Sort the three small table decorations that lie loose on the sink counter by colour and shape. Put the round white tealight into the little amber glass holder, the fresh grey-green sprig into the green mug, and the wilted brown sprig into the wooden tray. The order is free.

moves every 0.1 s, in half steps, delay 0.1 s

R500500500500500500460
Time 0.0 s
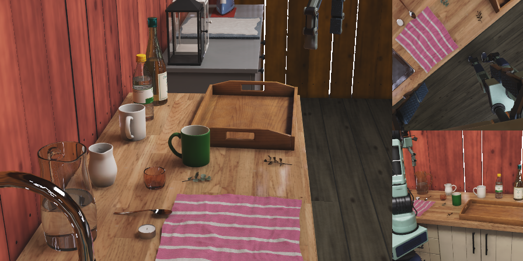C522 R565582581500600499552501586138e649524603

R488510497500498502460
R467526490501496504460
R446544485503494507460
R431556479502494509460
R423562478502492511460
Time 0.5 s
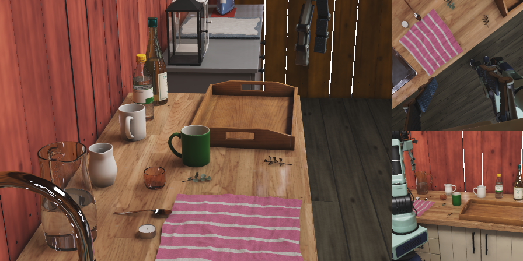C522 R557589578496600500549502587093e645525601

R421564477502492511467
R421566477504492511500
R419566477504492511500
R420564475503490513500
R421564477501492513500
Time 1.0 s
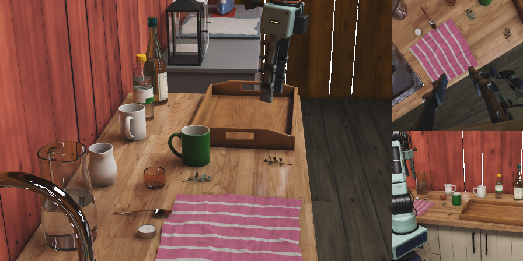C522 R535607572488599503542503591053e629531594

R423564478501492513500
R423564478504492511500
R422564475504492511500
R422566475504492511500
R421566477503492513500
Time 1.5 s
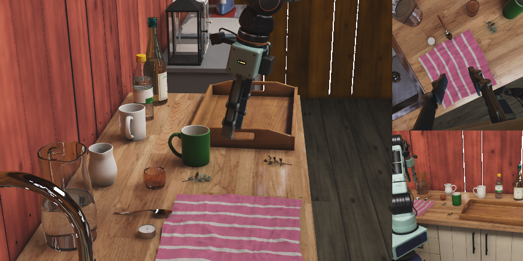C522 R514625566478597505534503594053e613541588

R423566478503492513500
R423564478504492511500
R423566478504492511500
R423566478504492511500
R423566478505492512500
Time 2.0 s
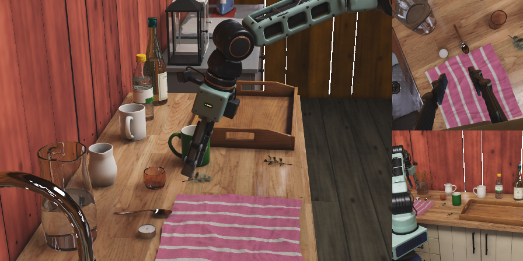C522 R493643560469595506527502596053e598558581

R423568478505492512500
R424570476504492511500
R437560481504492511500
R454550487504494509500
R471530491503496507500
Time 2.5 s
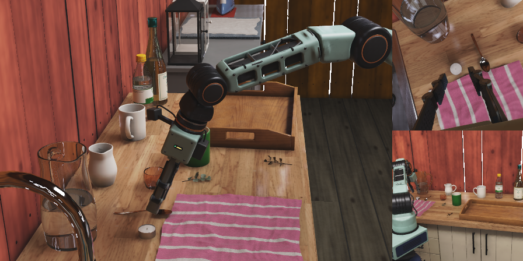C522 R474660554461592508520500598053e585583577

R488512497
hold
hold
hold
hold
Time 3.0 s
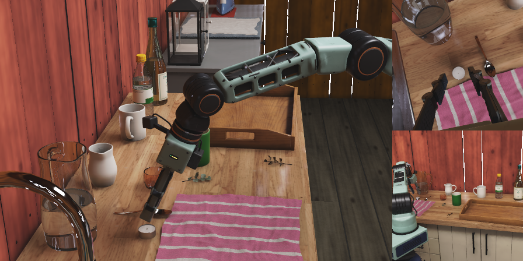C522 R472663553459591509519499598053e583590576

R493520503500494500500
R489544504500488500500
R491556504498488500500
R498548501498490501500
R500532500
R500516500
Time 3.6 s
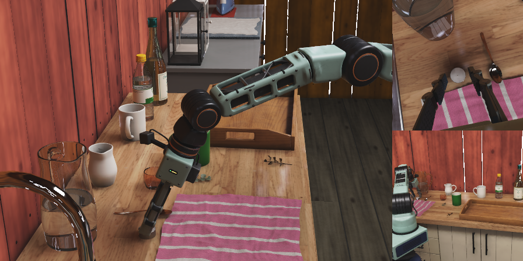C522 R470673554458591505511500599053e581593578

hold
R500502500
hold
hold
R500500500500500500482
hold
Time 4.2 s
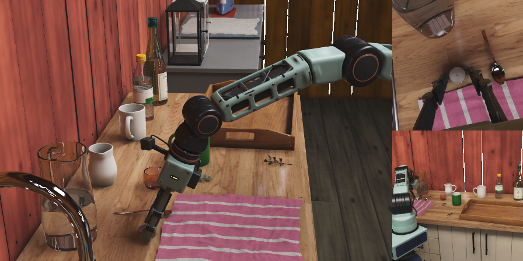C522 R470676554458590504510500599053e581594578

hold
hold
hold
hold
R500492502
R499476506
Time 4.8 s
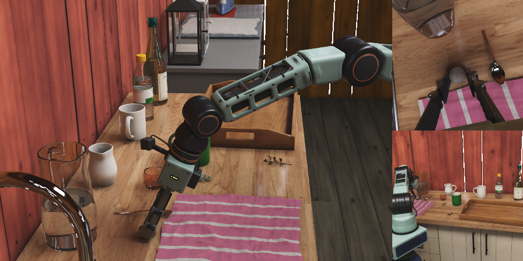C522 R470676554458590504510500599037e581594578

R500458525500502500500
R502444552
R502444579500504498500
R503454591500504498500
R502468597500504500500
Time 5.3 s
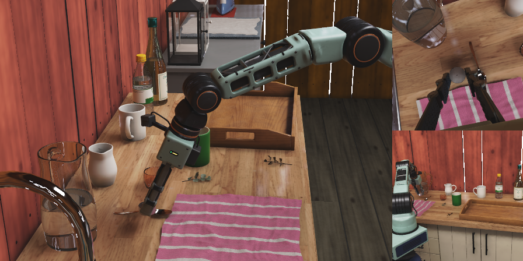C522 R470664565458591505512500599037e582583583

R502474603500504500500
R502482605500504498500
R502488603500504498500
R502494605500506500500
R503498608
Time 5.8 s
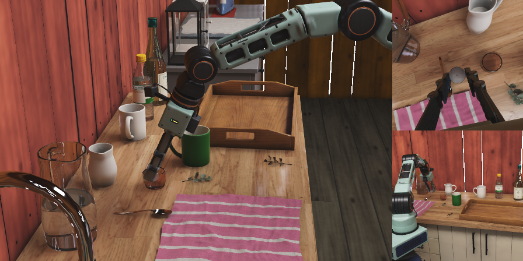C522 R470658592459591507516500599037e584573597

R503504593502504500500
R502512568
R501514539
R500508516500502500500
R500502502
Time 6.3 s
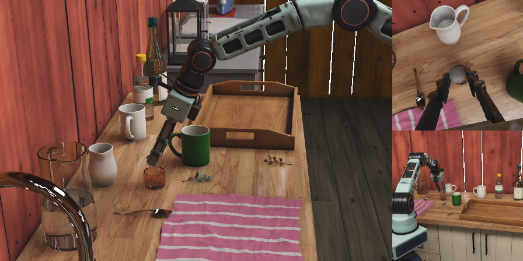C522 R471660614458591508519500598037e584571607

hold
hold
R500510498
R501520496
R501524496
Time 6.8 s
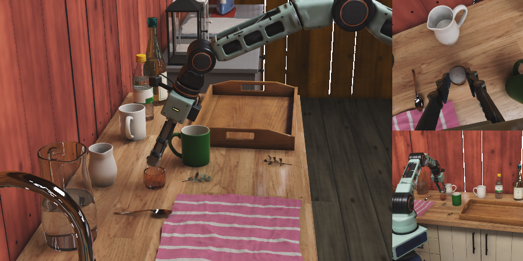C522 R471661614458591508519500598037e584572607

R500520498
R500514500
R500508500500500500516
hold
hold
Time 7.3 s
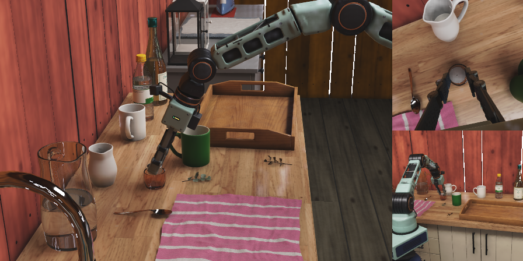C522 R471665613458591508520500598040e583573607

R500500500
hold
hold
hold
R506486501
R515468506499500498500
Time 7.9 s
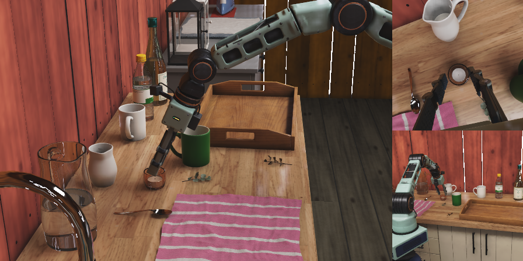C522 R471665613458591508520500598053e583573607

R541452516497500493500
R569448529497502487500
R590454536497502485500
R598466538495502485500
R602478539496502483500
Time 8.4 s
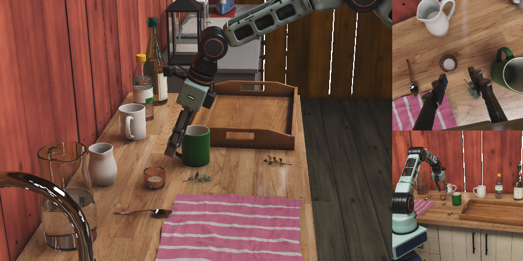C522 R485654619465593507520500598053e591559610

R601486541496502483500
R603492541496502483500
R602496539496502483500
R602500539496502483500
R603506541498502483500
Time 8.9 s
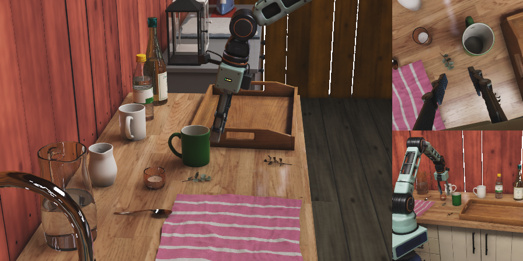C522 R512650630478598504522501598053e605545616

R605512541498502483500
R603518541496502483500
R597528540496502483500e522486509
R588538535498502483500
R562544523499502487500
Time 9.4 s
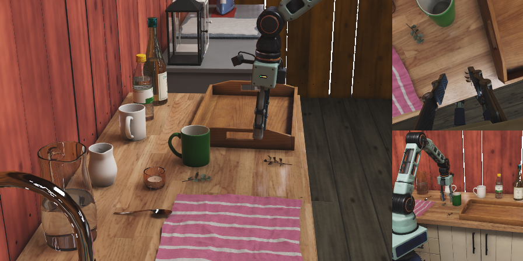C522 R540655641493600501524501597053e616537620

R536542515498502489500
R515528506
hold
hold
hold
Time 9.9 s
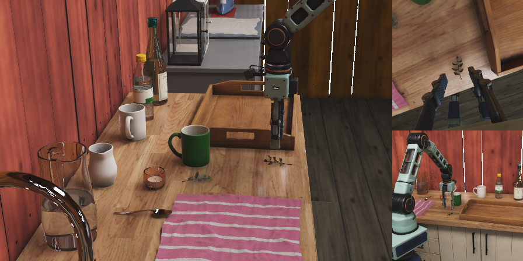C522 R549663644500600500525500597053e614539622

R500526502500502500500
R499552504500504500500
R499562504500504500500
R500556502
R500538500
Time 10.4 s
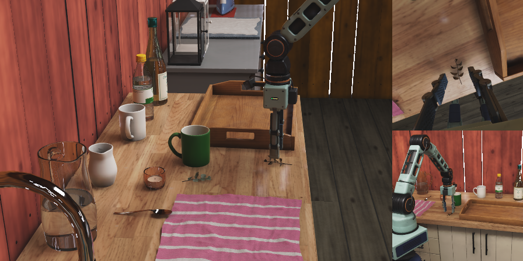C522 R549672645500600500527500596053e610543624

R500522500
hold
hold
hold
hold
